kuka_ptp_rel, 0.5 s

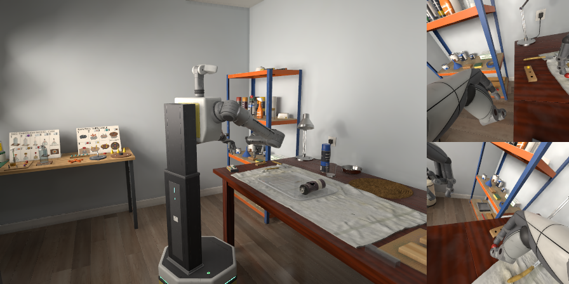R joints 52 30 -72 94 30 -54 62, 663 17 111, -4 14 -99, 92 40 2, 3, tips 16 36 135, 17 62 135, 7 48 68, -11 46 60. L joints 17 39 -32 110 23 -64 61, 626 226 115, 5 -34 -94, -99 -14 0, 13, tips 15 -30 134, 16 -71 135, 7 -47 80, -11 -44 71. Torso joints 791. Base. Camera -1097 -1345 660, 67 72 -19, 73 -69 -2

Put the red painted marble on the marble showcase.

R: PTP_REL {A1 -6.02, A2 -2.95, A3 0.81, A4 7.27, A5 -7.41, A6 -4.13, A7 7.81}
R: GRIP(0.0)
L: PTP_REL {A1 12.62, A2 -5.49, A3 -0.36, A4 -20.73, A5 2.96, A6 4.36, A7 -2.58}
